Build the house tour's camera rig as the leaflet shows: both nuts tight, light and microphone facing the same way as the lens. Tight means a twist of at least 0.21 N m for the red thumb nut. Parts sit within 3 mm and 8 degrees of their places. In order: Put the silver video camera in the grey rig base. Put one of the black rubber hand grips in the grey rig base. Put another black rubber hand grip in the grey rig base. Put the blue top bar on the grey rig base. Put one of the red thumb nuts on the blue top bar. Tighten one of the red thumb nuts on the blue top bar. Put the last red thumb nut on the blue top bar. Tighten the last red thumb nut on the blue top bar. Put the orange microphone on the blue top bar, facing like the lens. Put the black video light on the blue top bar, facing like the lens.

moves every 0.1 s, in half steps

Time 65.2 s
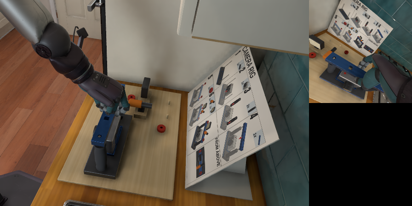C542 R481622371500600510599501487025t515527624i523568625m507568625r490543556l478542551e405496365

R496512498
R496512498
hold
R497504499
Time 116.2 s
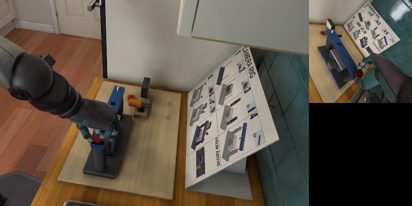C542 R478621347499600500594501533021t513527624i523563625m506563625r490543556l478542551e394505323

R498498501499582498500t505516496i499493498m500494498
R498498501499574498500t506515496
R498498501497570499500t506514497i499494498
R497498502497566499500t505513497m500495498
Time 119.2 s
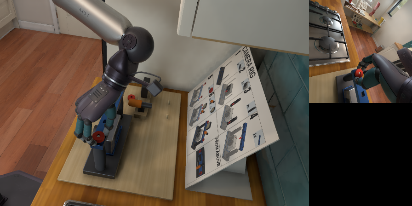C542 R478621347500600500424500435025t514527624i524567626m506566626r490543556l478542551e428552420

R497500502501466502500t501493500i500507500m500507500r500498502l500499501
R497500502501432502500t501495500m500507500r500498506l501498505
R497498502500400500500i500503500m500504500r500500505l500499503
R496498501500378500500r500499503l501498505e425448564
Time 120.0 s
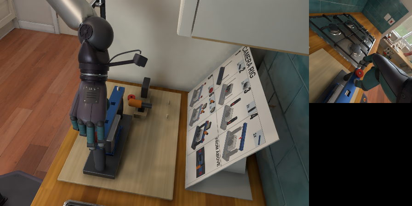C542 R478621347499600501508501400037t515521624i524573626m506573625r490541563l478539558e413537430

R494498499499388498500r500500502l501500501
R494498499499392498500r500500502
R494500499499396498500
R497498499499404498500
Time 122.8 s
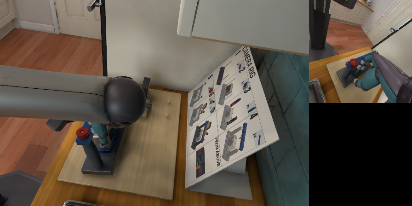C542 R478620347500600501457499590034t515521624i524568624m506573625r490541566l479539559e410549303

Ri502505501
Ri501506501
hold
Rt500505500i500498501m500495500
hold
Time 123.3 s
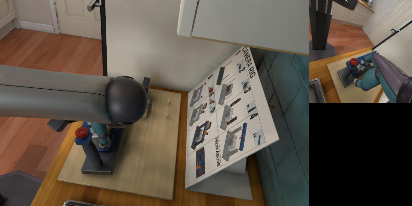C542 R478620347500600501456499590034t515521624i524569625m506572625r490541566l479539559e410549303

R495504503i500497501m500495500
Rt499504500i500498500m500495500
Rm500496500
Rt500504500
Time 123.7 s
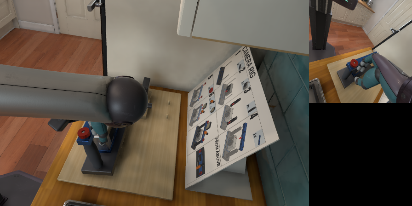C542 R478620347500600501456499590021t515527624i523562624m506565625r490541566l479539559e410549303

Ri501501500m500498499
Rt501509498i501497500m500495498r500500498l500500498
Rt501515495i500494499m500492497r500500497
Rt501515495l501500497
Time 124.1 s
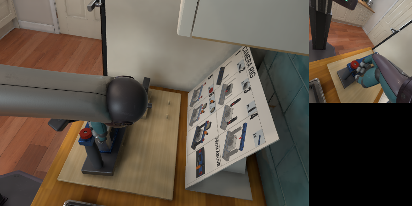C542 R478620347500600501456499590007t516536622i522556623m506560624r490541564l479539558e410549303

Rt499494502i502508503m500504502r500500502l500500502
Rt499488504i502511503r500500502l500500502
Ri502513503
Ri502513503r500500501
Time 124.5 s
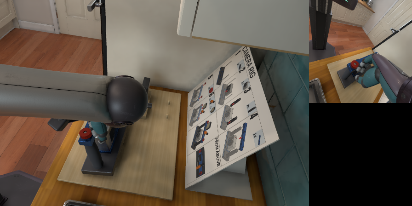C542 R478620347500600500456500590014t515531624i523558624m506563625r490541565l479539559e410549303

Ri502513503
Ri503513503
R495506503500516500500i503513503
R495506503500556500500i503513502e456490472
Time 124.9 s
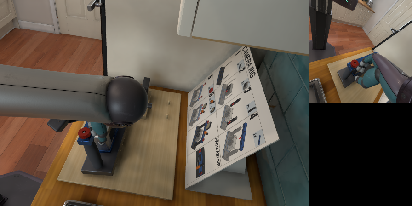C542 R478620346500600500456500590017t515530624i523561625m506564625r490540566l479539559e410549303

R493506505498596501500i502513502
R493504505498624501500i502514503
R493504507501634502500i502515503
R493502505500634500500e407418485
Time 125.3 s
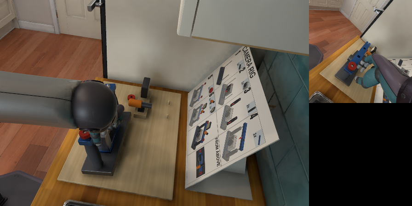C542 R478621346500600499499501600021t515530624i524569627m506564625r490540566l479539559e398543298

R493502505503632501500i501504500e424400509
R493500505502628499500i501501500e447380539
R493502505502624499500i501498500
R492502506502620499500i501495500
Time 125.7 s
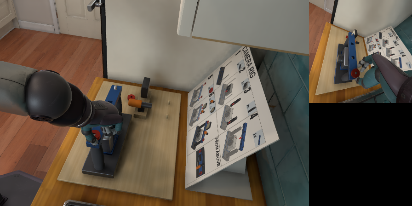C542 R478621346500600499562501578025t512529624i525574627m506564625r490540566l479539559e389526301

R493502507503614501500t505502500i500494499
R495498506502606499500t507504500i499493499
R498498504502598499500t508506500i499494499
R499496503501590497500t510508499i499494499
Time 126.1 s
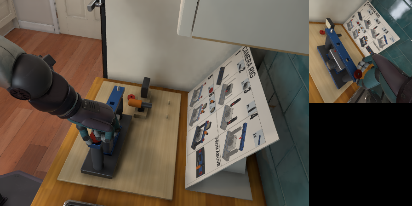C542 R477622347498600500595502532025t508525625i525567626m506564625r490540566l479539559e394505324

R499494503501584497500t513508499
R499492506498578497500t516509499i499497499
R500492507498574497500t517508500
R501492509498570497500t518508500
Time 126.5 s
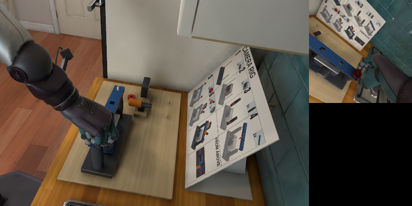C542 R477622346498600500599502486019t505529623i524563625m506564625r490540566l479539559e402496353

R504492509499570496500t519507500
R504492509499570496500t521506499
R504492509499572496500t522505499i500500501
R507492510499576496500t523504499i500501500
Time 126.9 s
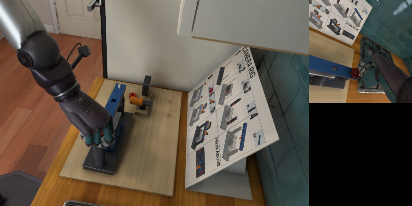C542 R476622346497600500590502457015t508533623i524562625m506564625r490540566l479539559e407498380

R507492510498584497500t522502499i500501500
R510492510498592497500t521501499
R511488512497598495500t520498500
R515488514495602493500t518496500
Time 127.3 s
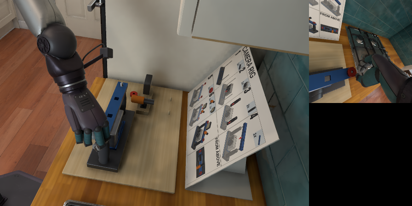C542 R476623345496600501559503419009t520539622i524564625m506564625r490540566l479539559e410513413

R512486514495606493500t513492501
R510488508497612495500t507495501
R509490503497618495500t505495501
R508494502498624497500t503494501
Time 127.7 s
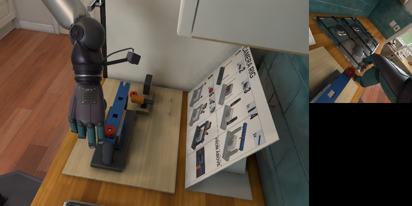C542 R477621347498600501507501400016t526532624i524564625m506564625r490540566l479539559e413537430

R507496500498628497500t501495501
R504496499498634497500t501496501
R504496499497630499500e580562430
R503496498497598499500t502498501
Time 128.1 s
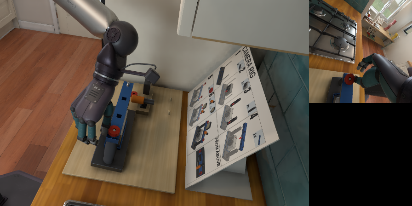C542 R477621348499600501450501413020t521528625i524564625m506564625r490540566l479539559e423549425

R503496498497560499500t502499500
Rt500499500
Rt500499500
Rt500499500
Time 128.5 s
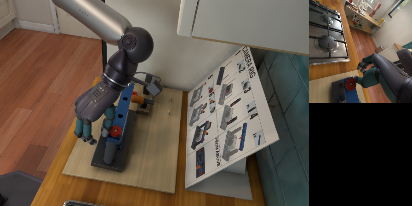C542 R477621347499600500424499434019t518530625i524564625m506564625r490540566l479539559e428552420

R503496498t500498500
hold
Rt501497501
Rt501487501i500508500m500509500
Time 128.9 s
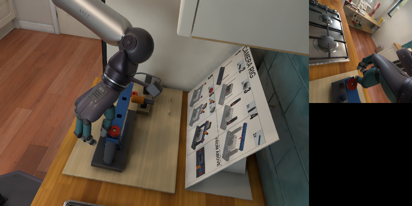C542 R477621347499600500424499435017t516531624i524564625m506564625r490540566l479539559e428552420

R503494498t501484501i500509500
Rt501483500
R504496499501498497500t501485500
R503496501501492497500t501488500
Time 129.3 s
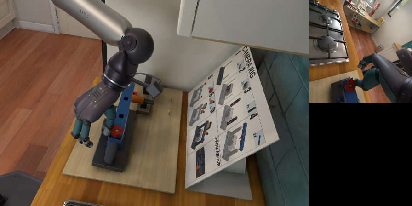C542 R477621347498600501424499435036t515521624i524572625m506572625r490540566l479539559e428552420

R501496502499480498500
R501496502498462497500
R501496502498428497500
R503494501499400496500t502494500
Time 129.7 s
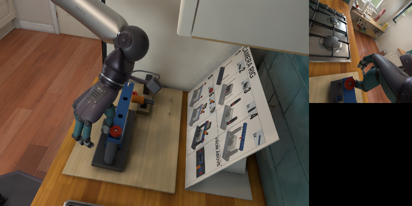C542 R477622347498600501432499427039t514518624i524573625m506572625r490540566l479539559e425551423

R503494501501380497500e424444562
R503492501499374496500t504496501
R503492501499376496500
R503492501498382494500t507499501
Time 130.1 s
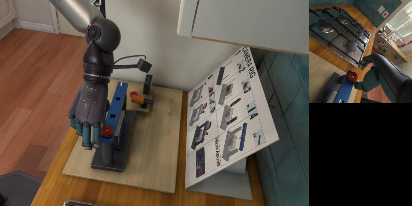C542 R477622347498600502493502400043t515514624i524573625m506573625r490540566l479539559e415540430

R499492498498388497500t503503500
R497494499498392497500t499506500
R499494498499396496500t497506500
R499494498499402496500
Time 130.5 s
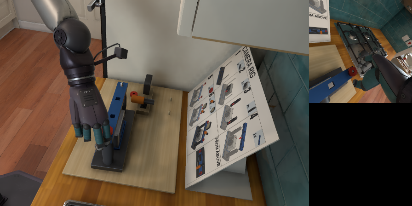C542 R477622347497600501543502410039t517518625i524573625m506573625r490540566l479539559e410519420

R499492498499410496500
R500490500499416496500
R500490500499424496500
R501488502501430494500
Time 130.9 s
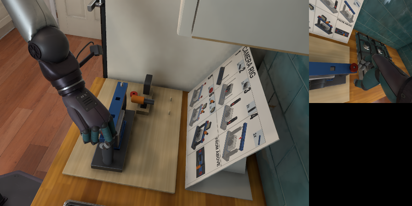C542 R477622347497600500583503444037t515521625i524573625m506573625r490540566l479539559e408500390

R502488499501434494500
R500490500502436496500
R500492500501436497500
R499494503501434497500
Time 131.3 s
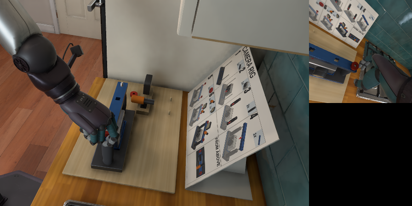C542 R477622347498600500597502475037t515521625i523574625m506573625r490540566l479539559e404495362

R501494504503430498500
R498494508503426498500
R498496511504418499500i503498500
R499496513503408498500i504498500
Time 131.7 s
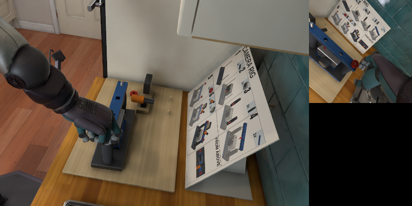C542 R477622346498600499599502511037t515521625i521573625m506573625r490540566l479539559e397499335

R499496513503398498500
R498496508503390498500i505501501
R497496507504382499500i504502501
R498496504503378501500i504504501
